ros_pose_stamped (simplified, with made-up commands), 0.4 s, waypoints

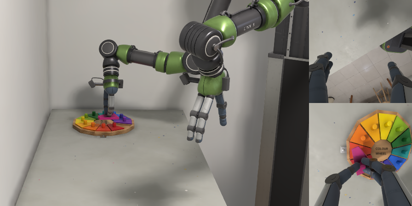R 258 -627 87, -7 -11 -99, -69 -72 13, 3, tips 0 -9 145, 12 11 147, -12 12 147. L 683 28 276, 0 0 -100, -100 0 0, 126, tips 0 75 145, 12 -74 147, -12 -74 147. Base. Camera 1763 577 680, -80 -53 -28, -56 83 3
right_pose: {position: {x: 0.2577, y: -0.6275, z: 0.0870}, orientation: {x: 0.926, y: -0.371, z: -0.013, w: 0.067}}
right_gripper: {position: 0.0028}
right_thumb: {thumb_x: 0.0000, thumb_y: -0.0087, thumb_z: 0.1453}
right_index: {index_x: 0.0115, index_y: 0.0106, index_z: 0.1466}
right_middle: {middle_x: -0.0115, middle_y: 0.0117, middle_z: 0.1467}
left_pose: {position: {x: 0.6827, y: 0.0283, z: 0.2759}, orientation: {x: -0.707, y: 0.707, z: 0.001, w: 0.000}}
left_gripper: {position: 0.1261}
left_thumb: {thumb_x: 0.0000, thumb_y: 0.0752, thumb_z: 0.1454}
left_index: {index_x: 0.0115, index_y: -0.0741, index_z: 0.1465}
left_middle: {middle_x: -0.0115, middle_y: -0.0741, middle_z: 0.1465}
base: {forward: 0.0000, left: 0.0000, turn_left: 0.000}

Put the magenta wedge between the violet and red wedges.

right_pose: {position: {x: 0.2118, y: -0.6191, z: 0.0812}, orientation: {x: 0.741, y: -0.669, z: -0.050, w: -0.020}}
right_gripper: {position: 0.0000}
right_thumb: {thumb_x: 0.0000, thumb_y: -0.0035, thumb_z: 0.1434}
right_index: {index_x: 0.0115, index_y: 0.0057, index_z: 0.1448}
right_middle: {middle_x: -0.0115, middle_y: 0.0077, middle_z: 0.1454}
left_pose: {position: {x: 0.6828, y: 0.0286, z: 0.2760}, orientation: {x: -0.707, y: 0.707, z: 0.000, w: 0.000}}
base: {forward: 0.0001, left: 0.0000, turn_left: 0.000}
